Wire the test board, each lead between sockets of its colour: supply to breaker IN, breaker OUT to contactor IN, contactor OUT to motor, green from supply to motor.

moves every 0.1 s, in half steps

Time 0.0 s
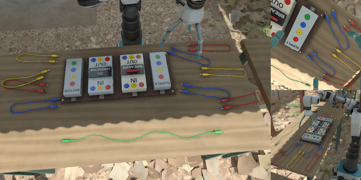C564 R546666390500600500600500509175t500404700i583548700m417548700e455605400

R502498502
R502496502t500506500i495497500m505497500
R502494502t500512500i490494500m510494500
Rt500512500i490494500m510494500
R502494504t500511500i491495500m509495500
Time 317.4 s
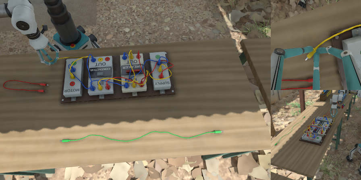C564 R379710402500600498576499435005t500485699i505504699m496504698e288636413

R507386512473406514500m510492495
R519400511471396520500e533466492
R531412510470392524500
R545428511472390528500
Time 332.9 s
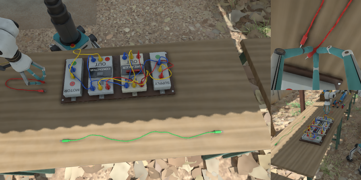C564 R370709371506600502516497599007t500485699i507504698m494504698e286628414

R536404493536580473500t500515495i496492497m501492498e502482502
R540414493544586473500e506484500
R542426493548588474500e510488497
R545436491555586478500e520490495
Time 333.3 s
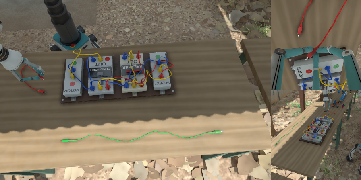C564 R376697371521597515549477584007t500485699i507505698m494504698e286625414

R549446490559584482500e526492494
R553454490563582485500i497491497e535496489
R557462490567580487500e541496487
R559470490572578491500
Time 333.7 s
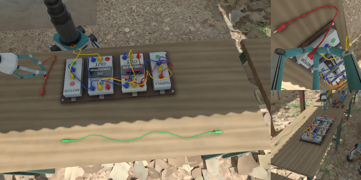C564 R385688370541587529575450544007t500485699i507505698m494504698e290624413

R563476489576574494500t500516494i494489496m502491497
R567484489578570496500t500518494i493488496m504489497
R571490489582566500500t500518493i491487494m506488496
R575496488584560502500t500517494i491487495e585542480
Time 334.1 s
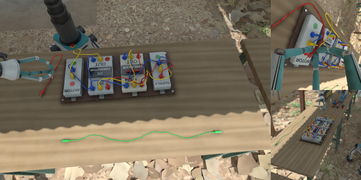C564 R397684368559568542579441484007t500486699i507504698m495504697e298625411

R577506490588556504500i492487495m505488497e593564479
R581522490589550506500e603586482
R572546493585542506500e605602488
R552570496577534506500e600606497
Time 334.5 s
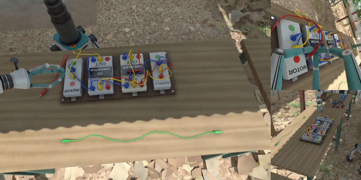C564 R410685366571548551570461440007t500485699i507504698m495504698e312634408

R528584502559524506500m504488496e581598504
R510582505t500513496i497492498m500492499e561582506
R502562506516508501500e542560505
hold
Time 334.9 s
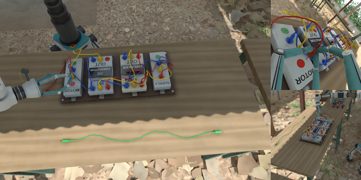C564 R414696365576536554563480425007t500485699i507504698m494504698e320647408

Rt500516494i496491497
R498502506
hold
Rt500513496
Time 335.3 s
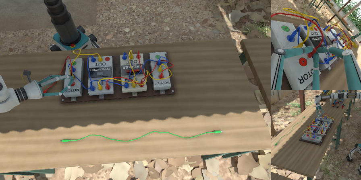C564 R414698365576535554562480424007t500486699i507504698m494504698e321649408

hold
hold
R499496508t500515495
R499494510
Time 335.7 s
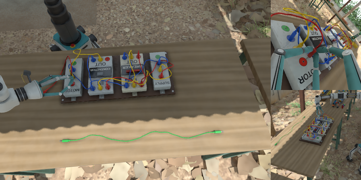C564 R414699365576535554562480424007t500485699i507504698m494504698e321649408

hold
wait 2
R498496506
hold
hold
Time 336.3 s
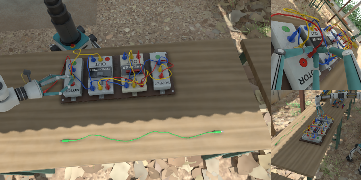C564 R414698366576535554562480424007t500485699i507504698m494504698e319649408

R496500502502500502500
R496504498504502504500
R496506498e536514503
R498506502502500504500e531516506
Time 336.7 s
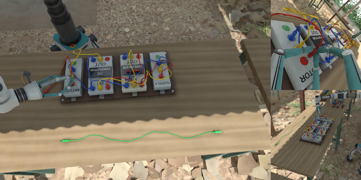C564 R414699365576535554562482424007t500485699i507504698m494504698e321649408

R498508506
R498508506
R498510506
R496508506e518516505
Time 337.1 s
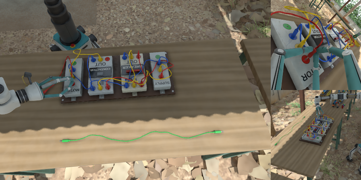C564 R414701365576536554563483424007t500485699i507504698m494504698e323651408

R494504504e518516505
R490500501e520514505
R486498499i495491497m501491498e522510502
R486500497e529506506
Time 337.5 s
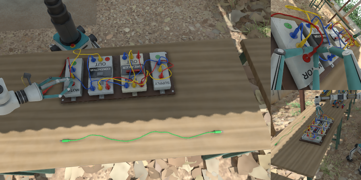C564 R413702364576536554563483424007t500485699i508504698m494504698e324653409

R486502499t501517494i493489496m503490497e526504504
R490504501t501520493i491488495m505489496e527502506
R494504504t501517494i493489496m503491497e526502504
R496506506t501516494i491487495m505489496e526502504
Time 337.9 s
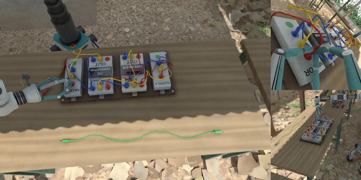C564 R411702363576536555563483424007t500486699i508505698m494503698e326654409

R498508506t501517494e526502504
R499510508t501517494i490487494e522502504
Rt501517494
Rt501517494
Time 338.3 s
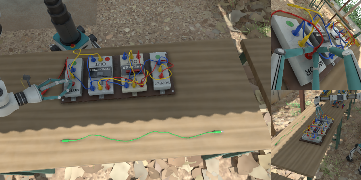C564 R412703363576535555563483424007t500486699i508504698m495503698e327654409

hold
hold
R498498506t501513496i492490496m503492498
R498492506498500502500t500504499i497496499m501497499
R500486506493502513500t500499500i501500500m499500500e475482494
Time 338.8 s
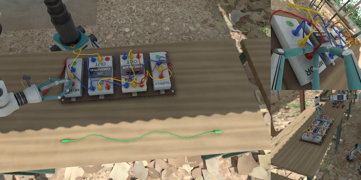C564 R412703363576536555563483424007t500486699i508505698m494503698e328654409

R501482510486504523500t500499500i501500500m499501500e437468491
R501476514477506536500t500499500i502501500m498501500
R503470520468508553500t500499500i503501500m497502500
R510466523457510569500t500497499i503501500m497502500
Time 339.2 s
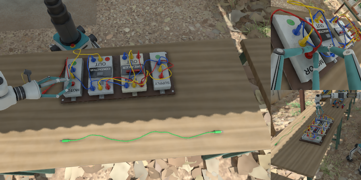C564 R411702363571549550563485424011t500484699i510506699m493504698e316648408

R514466525448514584500t500498499i503502500m496502500
R518466527441516595500t500499500i503502501m494503501
R522470524439516595500t500501501i503502501
R524476522441516593500e596432501
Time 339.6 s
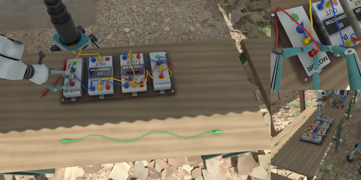C564 R412700365538588526563496422021t500482699i514508699m486508699e314636407

R521482516450514578500e607446504
R515486513458512561500t500501500i499499500m500500501e595458507
R509490507473508540500i499500500m500500501
Rt500506498i493496498m507496498
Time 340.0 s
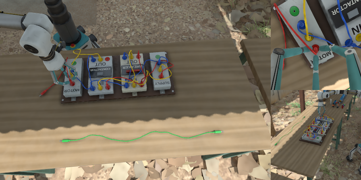C564 R412699366504600503559500419020t500483699i514508699m485508700e328628408

Rt500504500i497499500m504498500
Rt500504499i495497498m506497498
Rt500498501i501501501m499501501
Rt500501500i498499500m502499500
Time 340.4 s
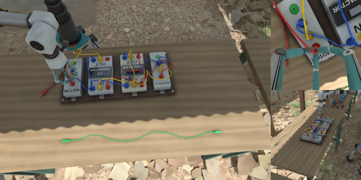C564 R412699365500600500558500418010t500487699i509506698m491505698e330627408

Rt500506499i493496498m507496498
Rt500502501i499499501m502499501
Rt500499500i501500500m500499500
Rt500505498i492496497m509495497
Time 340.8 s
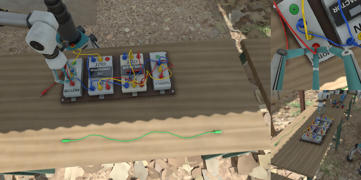C564 R412699365500600500558500418006t500489699i508505699m493504699e330627408

Rt500513495i484491493m517490492
Rt500513495i483490493m518490492
Rt500508497i488493495m513493494
Rt500508497
R500500504
R498506504t500509497i487493495m514492494
R498514504
R498524504t500510496i485492494m516491493
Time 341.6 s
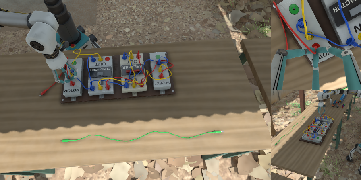C564 R412700365500600500558500419002t500492698i506503698m494503699e330628408

R498532502t500512496i483491493m518490492
R496538502t500513495i482490492m519490491
R496538502
R496536502
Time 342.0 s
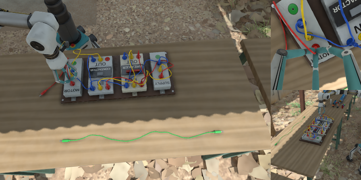C564 R412701366501600499558499418001t500492697i506503697m494503697e330629408

hold
hold
hold
hold
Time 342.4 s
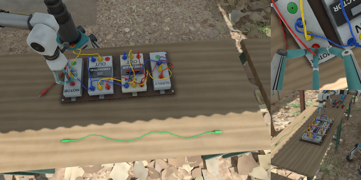C564 R412702365501600500558499418001t500493697i506503696m494503697e330629408

R498508506t500511496i484491494m518490493
R498492506t500505499i492495498m510495497
R498468506t500493501i505503501m496502500
R498442506500500500500t500489502i511506503m490506502
R498408506t500488502i512506502m489506501
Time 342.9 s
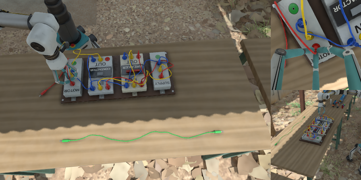C564 R412699365500600501558500419012t500486698i510506698m490506698e330628408

R498386506t500494501i507504501e505452508
R500386504t500499500i502501500m498501500
R500396504
R500426504
